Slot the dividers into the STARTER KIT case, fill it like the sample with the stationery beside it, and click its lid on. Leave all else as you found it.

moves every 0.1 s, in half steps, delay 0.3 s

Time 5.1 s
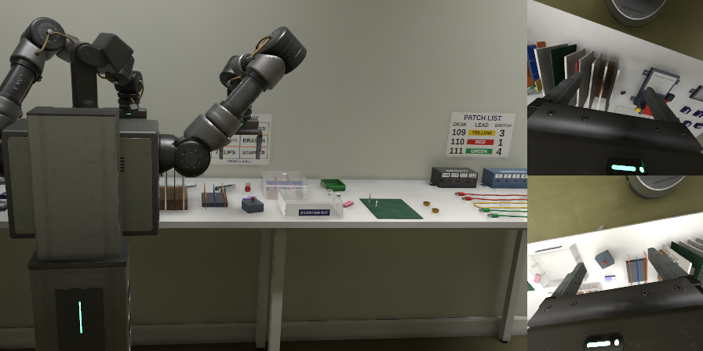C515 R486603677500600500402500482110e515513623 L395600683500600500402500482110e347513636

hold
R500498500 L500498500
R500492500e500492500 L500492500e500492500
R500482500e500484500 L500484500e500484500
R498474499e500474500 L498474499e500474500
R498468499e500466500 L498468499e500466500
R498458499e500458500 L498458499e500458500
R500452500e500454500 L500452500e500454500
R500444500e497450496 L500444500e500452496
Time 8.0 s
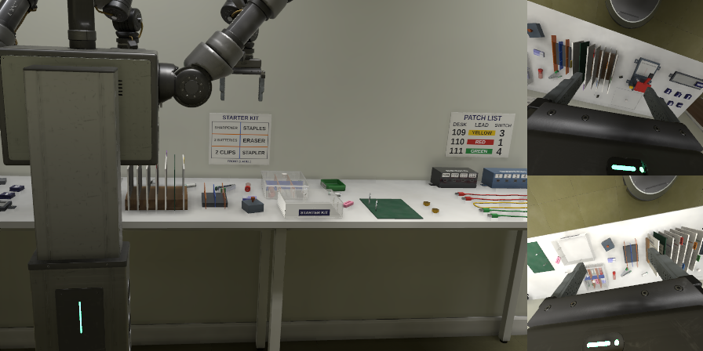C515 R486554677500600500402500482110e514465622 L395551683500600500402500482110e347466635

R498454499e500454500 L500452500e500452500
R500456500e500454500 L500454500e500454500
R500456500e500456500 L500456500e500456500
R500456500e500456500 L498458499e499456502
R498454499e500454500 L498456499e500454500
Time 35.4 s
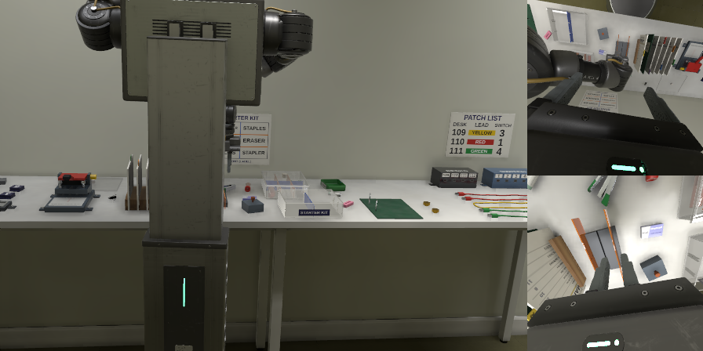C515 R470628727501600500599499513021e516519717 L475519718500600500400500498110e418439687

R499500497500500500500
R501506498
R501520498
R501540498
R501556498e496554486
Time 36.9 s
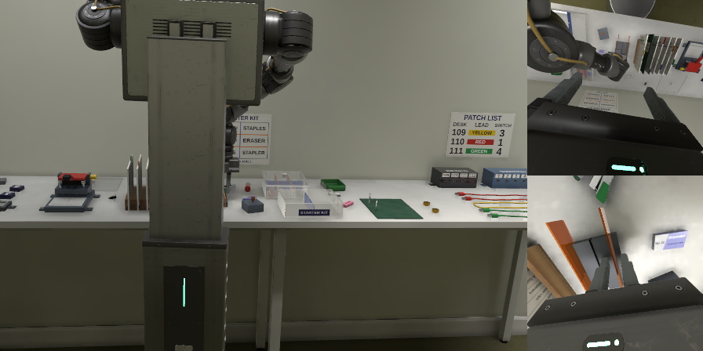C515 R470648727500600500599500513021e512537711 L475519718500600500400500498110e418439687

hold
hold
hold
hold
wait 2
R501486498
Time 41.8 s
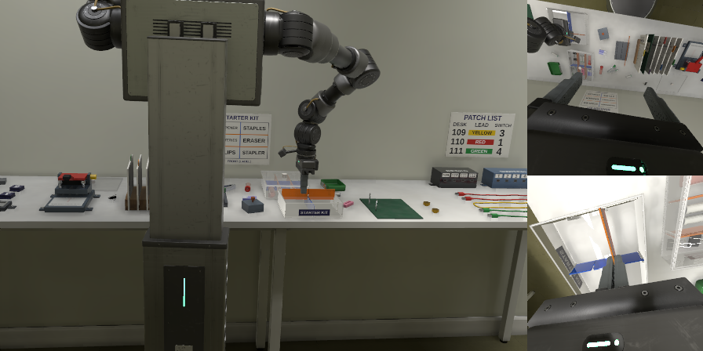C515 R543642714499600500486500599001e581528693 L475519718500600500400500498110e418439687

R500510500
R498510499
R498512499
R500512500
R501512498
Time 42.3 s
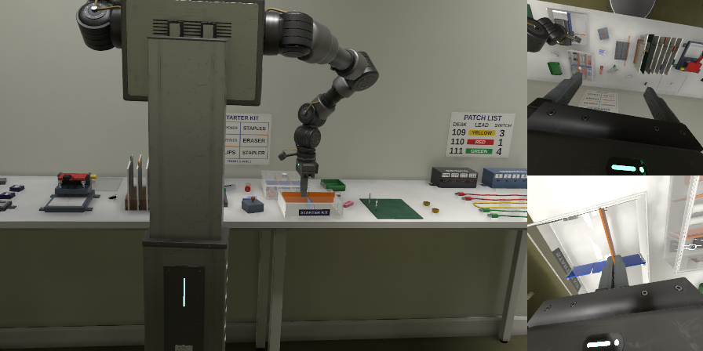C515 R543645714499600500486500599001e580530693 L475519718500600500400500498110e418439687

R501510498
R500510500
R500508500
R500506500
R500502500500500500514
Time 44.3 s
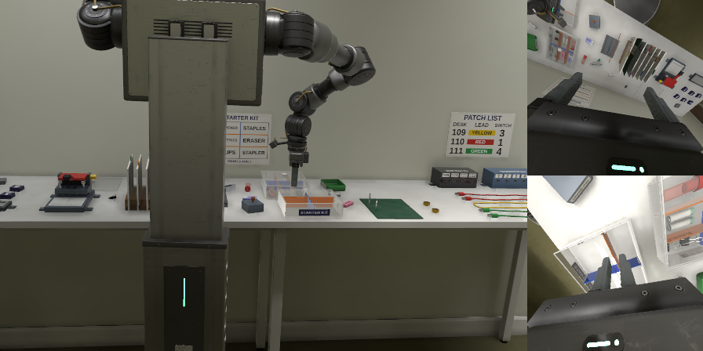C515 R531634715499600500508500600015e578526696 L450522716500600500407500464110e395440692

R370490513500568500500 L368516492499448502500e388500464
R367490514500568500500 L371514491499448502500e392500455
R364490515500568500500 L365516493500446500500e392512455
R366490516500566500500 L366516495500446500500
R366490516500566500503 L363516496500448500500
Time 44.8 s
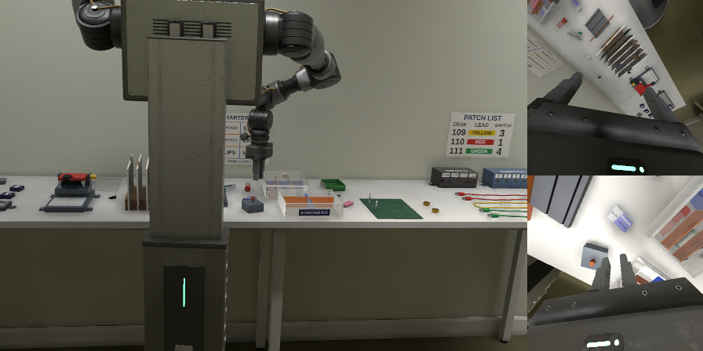C515 R498632719500600500560500580018e553531708 L417527716500600500431500427110e364442690

R372490514500566500500 L367516494499448502500e407524445
R384492512500560500500e381496501 L370516493499448502500e414524440
R403490511503550499500e395486500 L372516492499450502500e422528442
R431492510503536499500e424488497 L383514493500454500500e430534448
R456496506500522500500 L400512496502460501500e447528455
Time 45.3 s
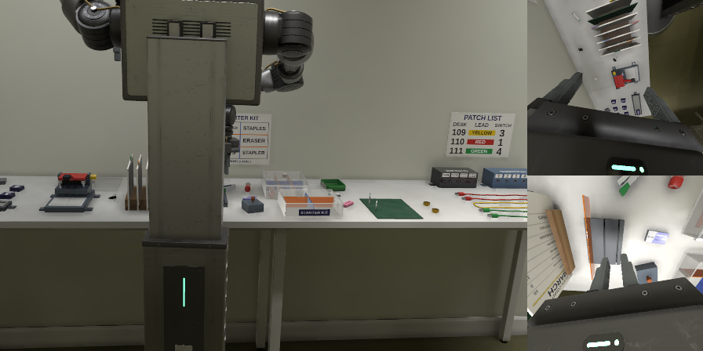C515 R466629723500600499593500536021e523536712 L384531714500600500471500404110e338448678

R480500503500510500500 L430508499501472503500e470510468
L459504500499482502500e489496478
R504500500 L483500502e500490488
L497498501
hold
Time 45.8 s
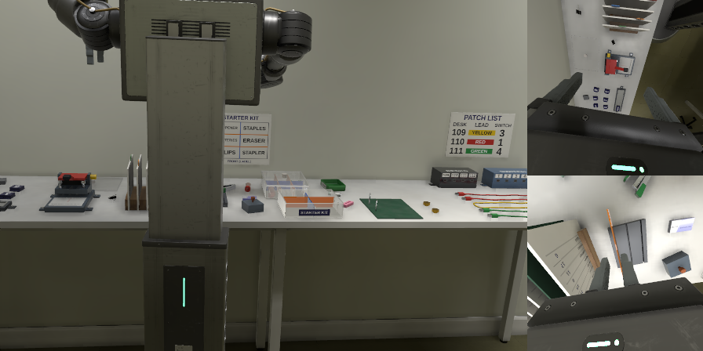C515 R452628724501600500599499513021e506535711 L359534713500600500504500400110e322454665

hold
hold
hold
R500514500
R502528501
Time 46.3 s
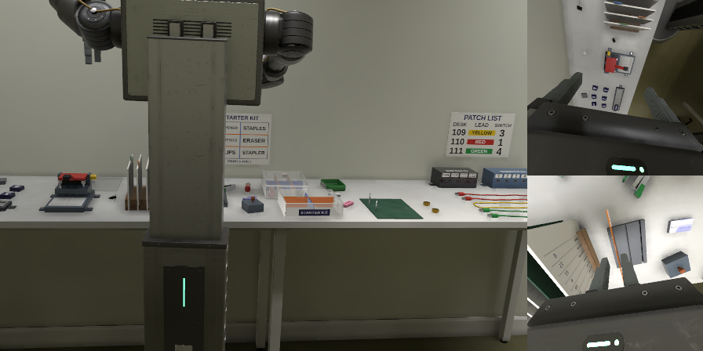C515 R453628725500600500599500513021e506535711 L358534713500600500506500400110e322453664

R501550498500502500500
R501562498
R501566498
R500560500
R500550500501500503500
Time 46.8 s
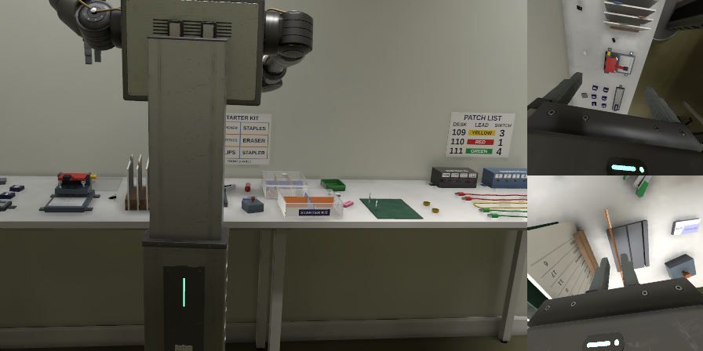C515 R453635725501600500599500513021e504538710 L358534713500600500506500400110e322453664

R500540500
R500522500
R500508500
hold
R501500498500500500479
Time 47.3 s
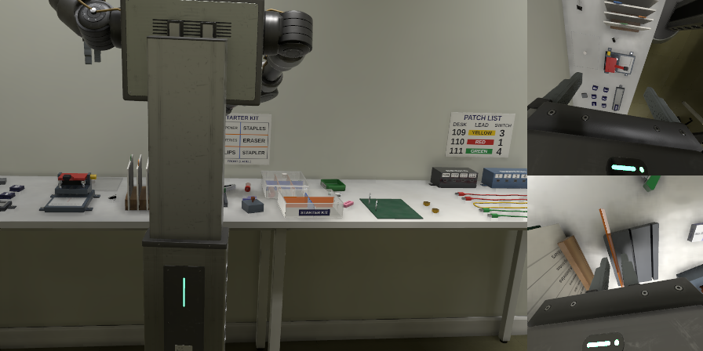C515 R453648725500600500599500513021e501546705 L358534713500600500506500400110e322453664

hold
hold
hold
hold
hold
R500488500
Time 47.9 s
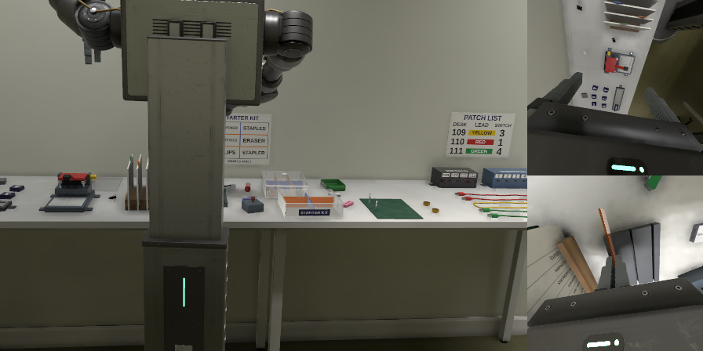C515 R453648724500600500599500513002e501546705 L358534713500600500506500400110e322453664

R502472501
R513450498500506500500
R533438493500516500500
R574448486500532500500
R608470477500546500500
R630486470498556499500
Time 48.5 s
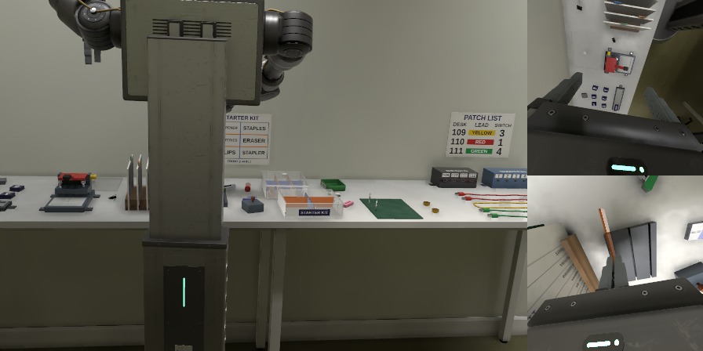C515 R453643724500600500599501512001e503544707 L358534713500600500506500400110e322453664

R634488471498558499500
R633488472500558500500e634490484
R632488471500558500500e628474483
R628488469498558499500e624474474
R628488469498556499500e622484459
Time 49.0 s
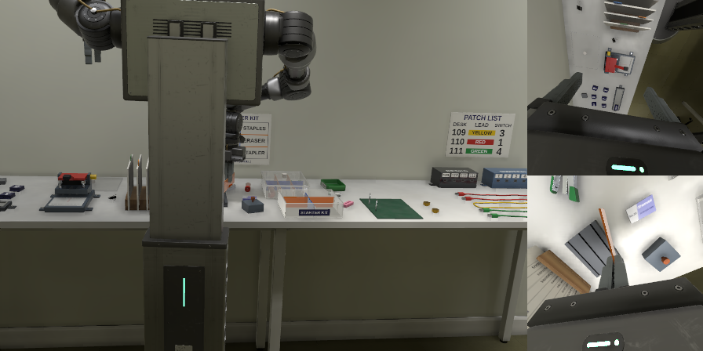C515 R478635719500600500597500474001e533543708 L358534713500600500506500400110e322453664

R630488470498556499500e622486448
R632488471500556500500e619480440
R633486470500558500500
R630488470500558500500
R630488470498558499500
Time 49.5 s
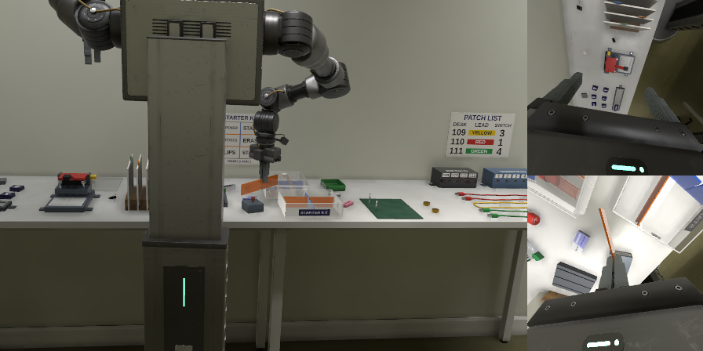C515 R510632712500600500573500432001e564538700 L358534713500600500506500400110e322453664

R627488471498556499500
R612496474500548500500
R591506479500540500500
R552518487500524500500
R521524495
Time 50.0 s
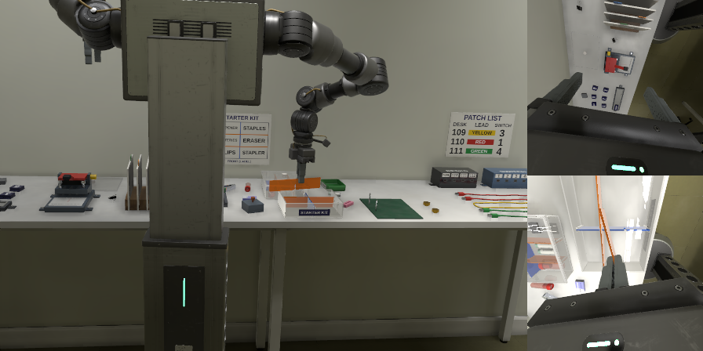C515 R542629705500600500532500405001e591532681 L358534713500600500506500400110e322453664

R502518501
hold
R499500502
hold
hold
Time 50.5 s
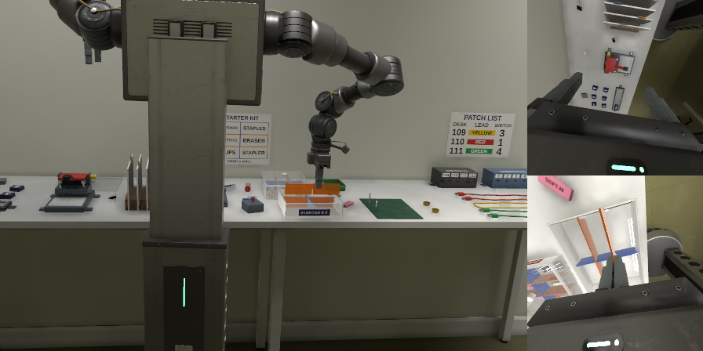C515 R555633702500600500513500401001e598531672 L358534713500600500506500400110e322453664

R500502500
R498506499
R498510499
R498510499
R498510499500498500500
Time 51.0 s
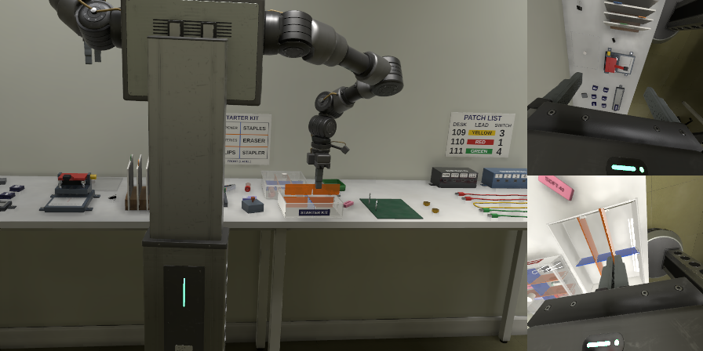C515 R555633702500600500513500401001e598531672 L358534713500600500506500400110e322453664

R498512499
R498512499
R500512500
R500512500
R500512500
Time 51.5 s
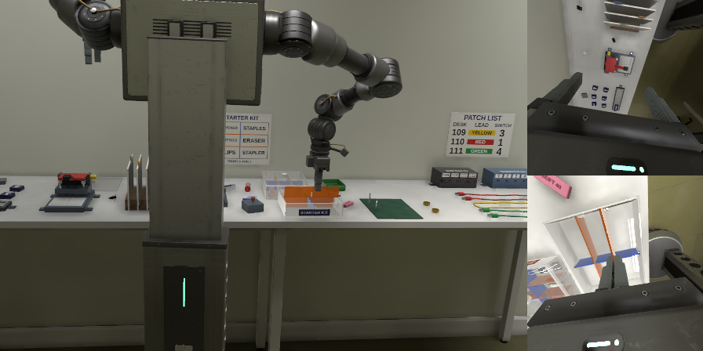C515 R554635702500600500514500401001e597533673 L358534713500600500506500400110e322453664

R498512499
R500512500
R500512500
R500510500
R500510500
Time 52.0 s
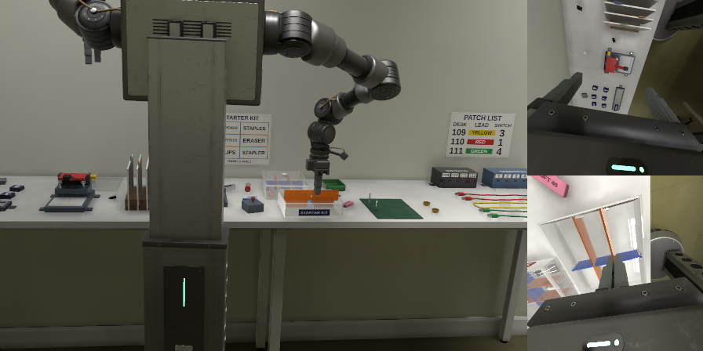C515 R554638702500600500514500401001e596534673 L358534713500600500506500400110e322453664

R501512498
R501512498
R500512500
R500512500
R500512500
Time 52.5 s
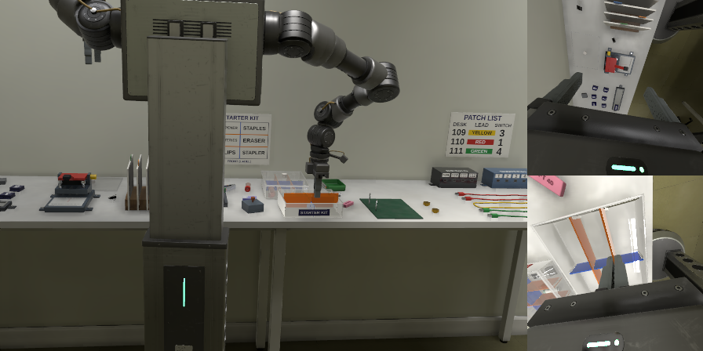C515 R554641702500600500514500401001e595536673 L358534713500600500506500400110e322453664

R500512500
R500512500
R498512499
R500512500
R500512500
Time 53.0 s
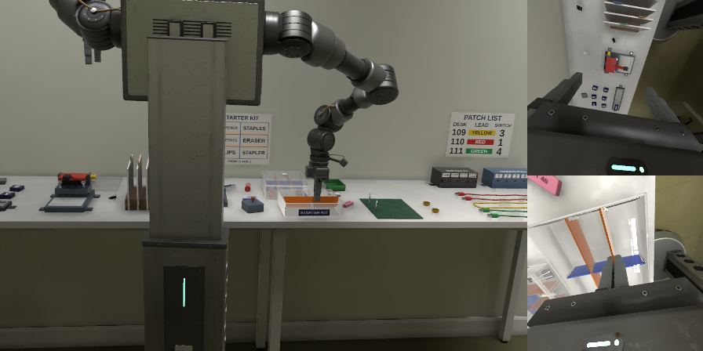C515 R554644702500600500514500401001e594538673 L358534713500600500506500400110e322453664

R500512500
R500510500
R500508500
R500506500
hold
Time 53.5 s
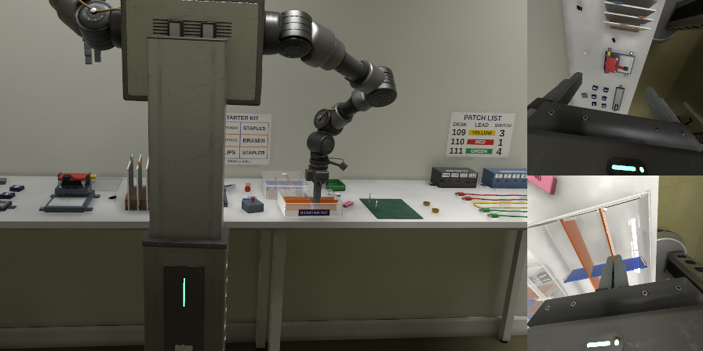C515 R554648702500600500514500401001e593539673 L358534713500600500506500400110e322453664

R500502500500500500514
hold
hold
hold
hold
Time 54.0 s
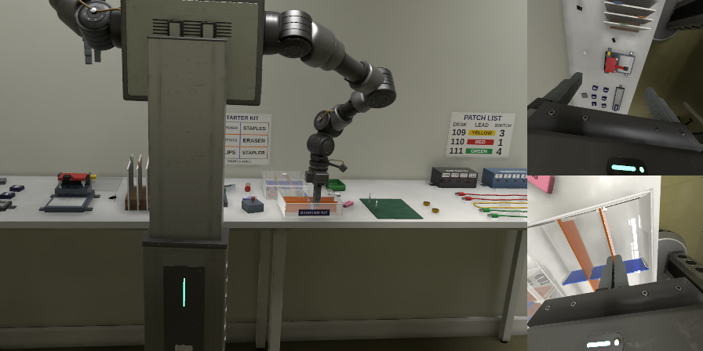C515 R554649702500600500514500401001e593540673 L358534713500600500506500400110e322453664

hold
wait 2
R500486500
R500470500
R496440503500496500500
R485424508500488500511
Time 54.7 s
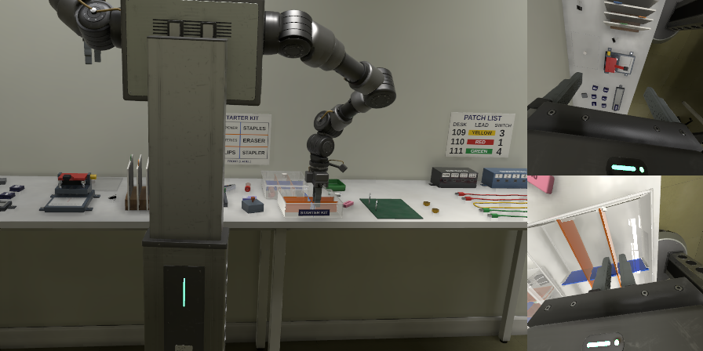C515 R554649702500600500514500401015e593540673 L358534713500600500506500400110e322453664

R447438526500464500500
R408468543500438500522
R383492557498418499500e414512595
R380498562498414499512
R378500561500414500500
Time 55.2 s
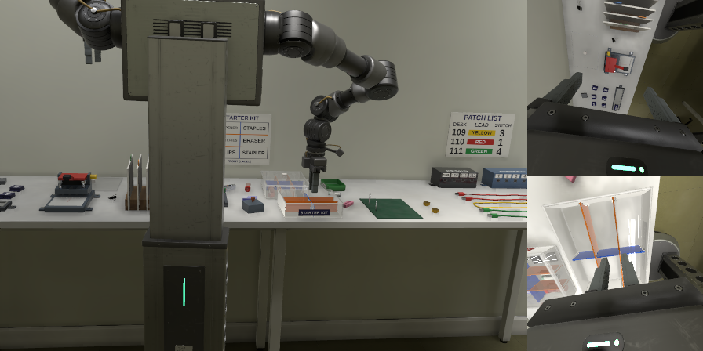C515 R548636705500600501529501404029e594534675 L358534713500600500506500400110e322453664

R380500558500416500510
R381500556500416500500
R383500557500416500508
R392500553500422500500
R404500546500434500503
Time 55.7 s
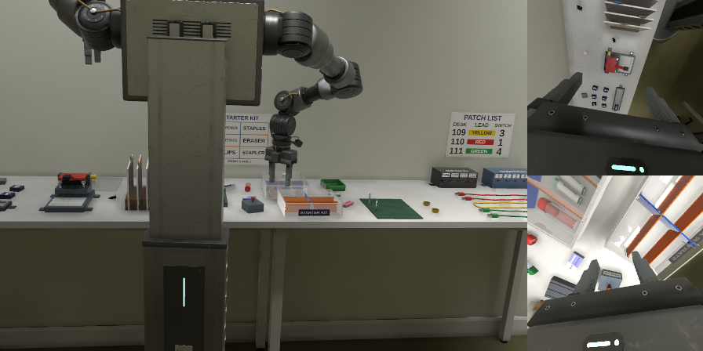C515 R519635720500600500585500448058e571537697 L358534713500600500506500400110e323453664

R434500533502454501500
R457500520502470501500
R484500509502484501500
hold
R503500499500500500500
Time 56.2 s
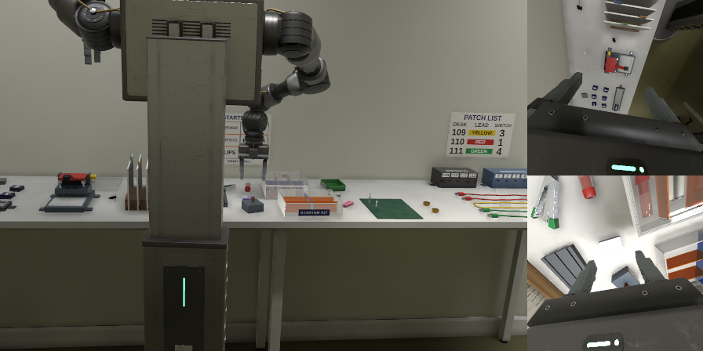C515 R496635730500600500600500500069e545537709 L357534713500600500506500400110e322453664

hold
hold
R498514499
R501530498e490512497
R501550498
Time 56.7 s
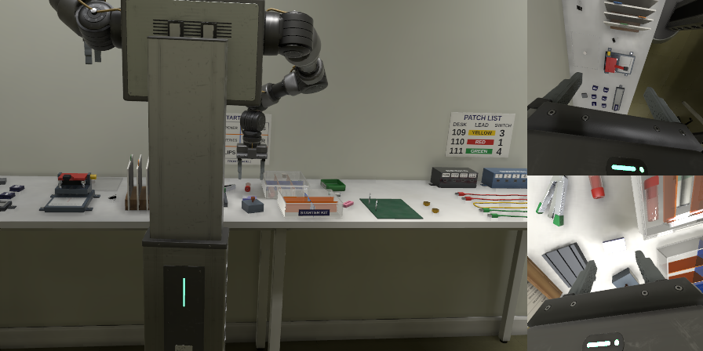C515 R495635731500600500600500505069e543536709 L358534713500600500506500400110e322453664

R501560498
R499566497
R498562499
R498550499
R501540498
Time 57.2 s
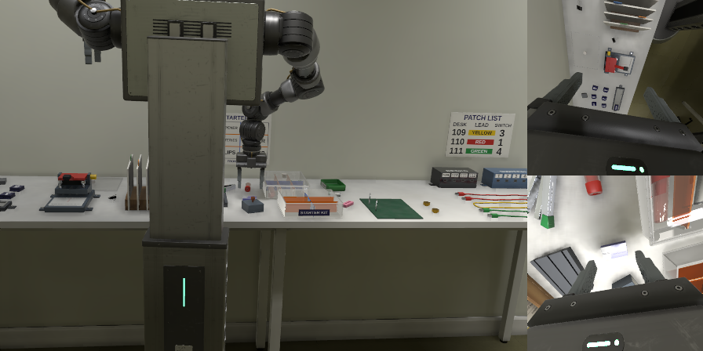C515 R495646731500600500600500505069e540541708 L358534713500600500506500400110e322453664

R500520500
R502508501
hold
R502500501500502500496
R500500500
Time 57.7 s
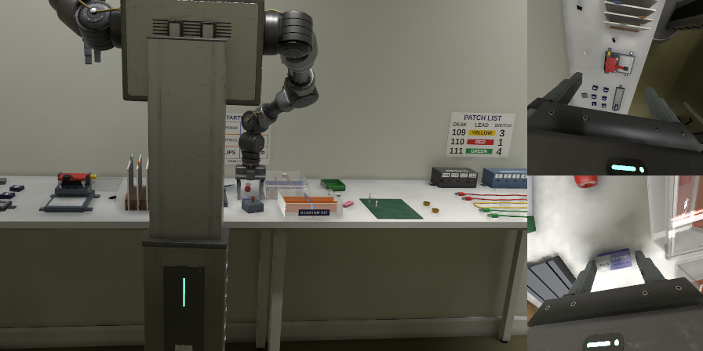C515 R494656731500600500600500505069e535548705 L358534713500600500506500400110e322453664

hold
R500498500500500500496
hold
R500500500500500500496
R500500500
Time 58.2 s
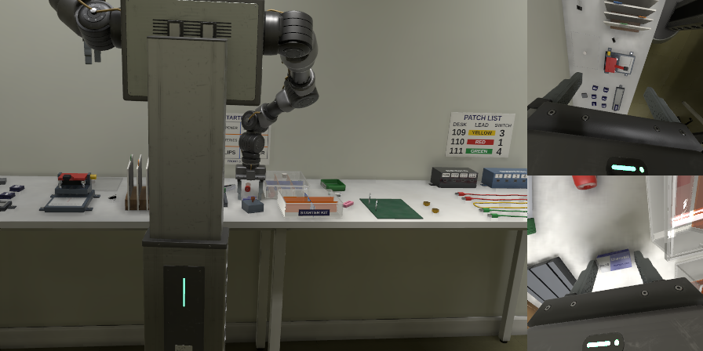C515 R494656731500600500600500504061e535548705 L358534713500600500506500400110e322453664

R500500500500500500496
hold
R500500500500500500496
hold
R500500500500500500496
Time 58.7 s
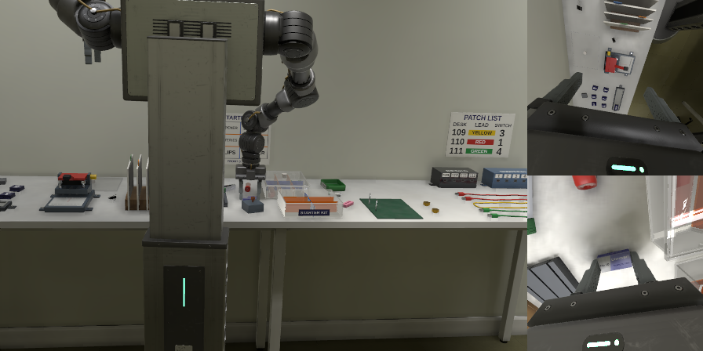C515 R494655731500600500600500504052e535548705 L358534713500600500506500400110e322453664

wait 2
R500486500
R500470500
R500440500
R504418497
R517398498
R535396494500498500500
R568412492500496500500
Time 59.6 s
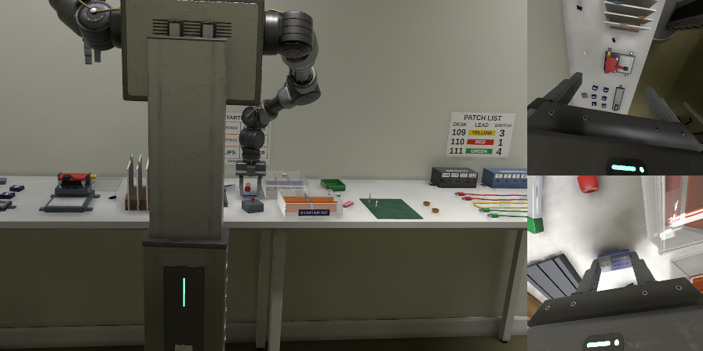C515 R494650731500600500600500504052e538545707 L358534713500600500506500400110e322453664

R598438487e597446485
R623474483497494501500
R635500482497494501500
R638516481500494500500
R638520481500494500500
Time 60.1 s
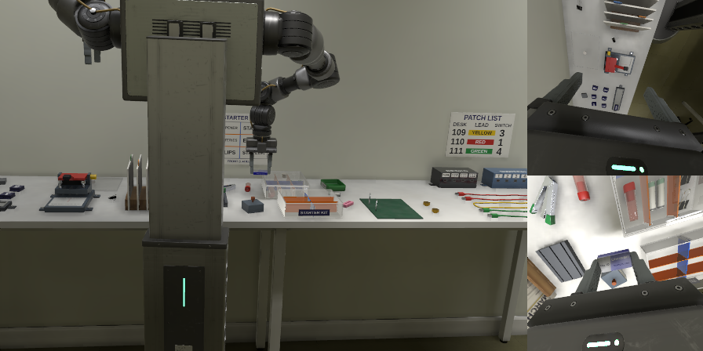C515 R506628730500600501600500506052e555530707 L357534713500600500506500400110e322453664

R636520480500494500500
R635522482500494500500
R618524484
R597528489500496500500
R556530494e517502482
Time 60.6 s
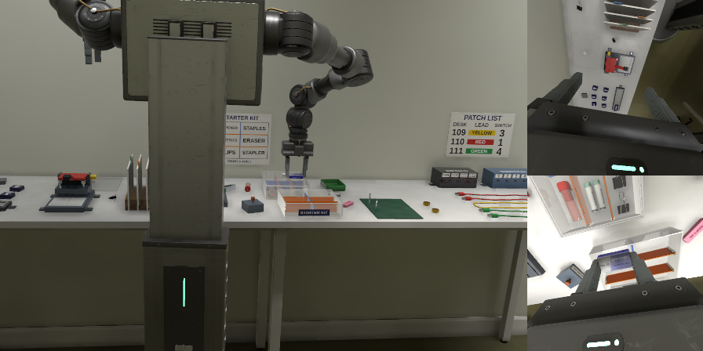C515 R539630725500600500599500511052e580527694 L358534713500600500506500400110e322453664

R523532496
R500520500501500498500
hold
hold
hold
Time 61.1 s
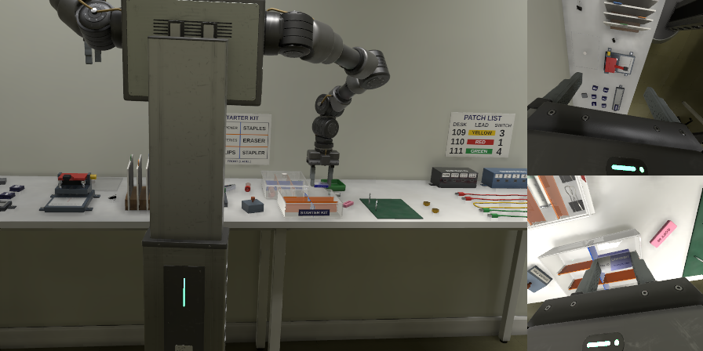C515 R559637723499600500599501514052e588527686 L358534713500600500506500400110e322453664

hold
R500506500
R500512500
R499522497
R499528497
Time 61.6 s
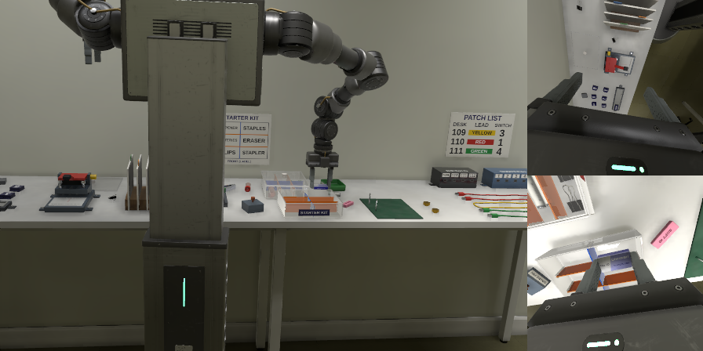C515 R559638722500600500599500514052e588528686 L358534713500600500506500400110e322453664

R499536497
R500538500
R500542500
R500540500
R498536499
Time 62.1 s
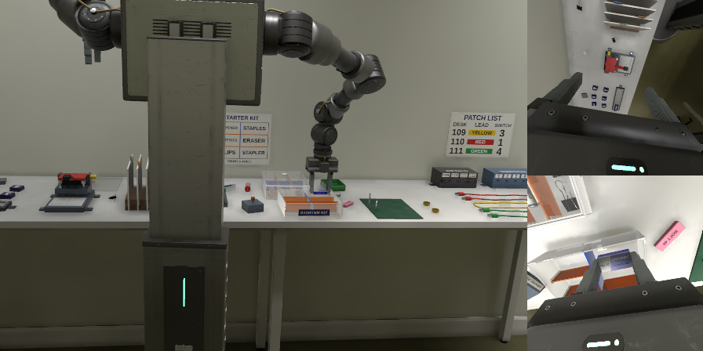C515 R559644722500600500599500514052e586532687 L358534713500600500506500400110e322453664

R500528500
R500518500
R503508499500500500510
R501500498500500500504
hold
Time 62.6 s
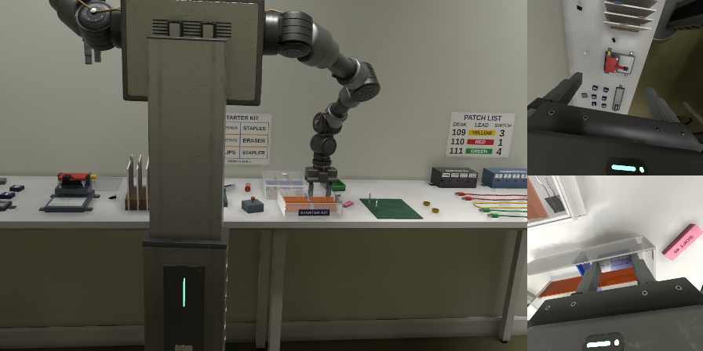C515 R559653722500600500599500514052e582538688 L358534713500600500506500400110e322453664

R500498500
hold
hold
R500500500
hold
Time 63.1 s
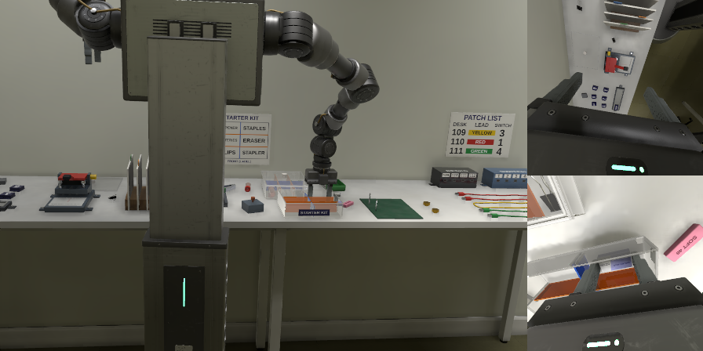C515 R559654722500600500599500514056e581539687 L358534713500600500506500400110e322453664

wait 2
R500488500
R500470500
R500440500
R504418500500496500504
R525416504500480500500
R553434508500458500511
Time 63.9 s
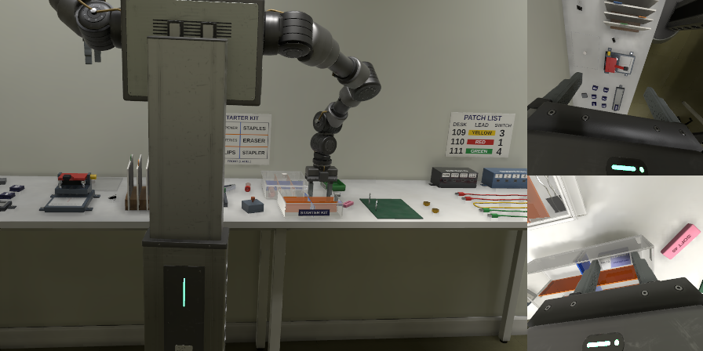C515 R559651722500600500599500514056e583537687 L358534713500600500506500400110e322453664

R581464510500438500500
R596486516499426502505
R594500515497426501500e507478499
R584502514500434500500
R559500509501452498500
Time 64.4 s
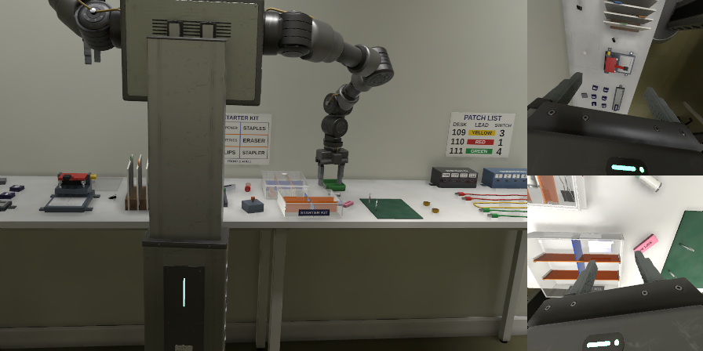C515 R570635724500600501590500543072e591525684 L358534713500600500506500400110e322453664

R537500504501470498500
R517500502500484500500
R507500499500494500503
hold
hold
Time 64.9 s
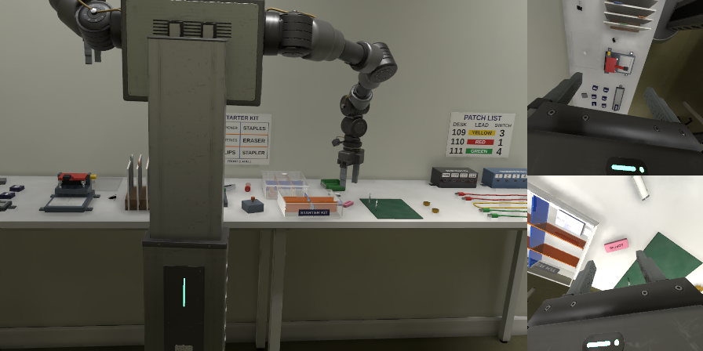C515 R586635726500600500563500577072e593521683 L358534713500600500506500400110e323453664

hold
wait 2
R499512502
R499528502500498500500
R499550502
R501562503
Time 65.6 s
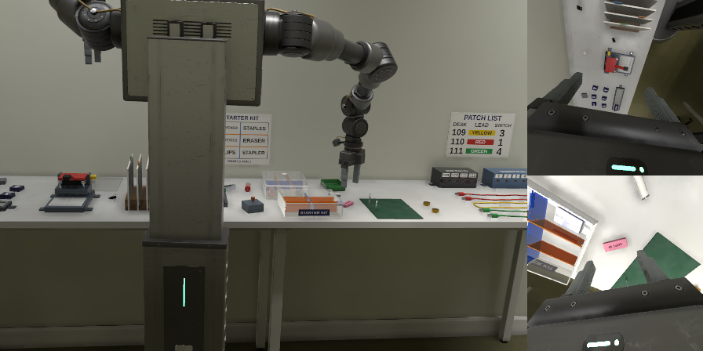C515 R587635726500600500562500578075e593521683 L358534713500600500506500400110e323453664

R500568500
R500562500
R500550500
R500536500
R500520500
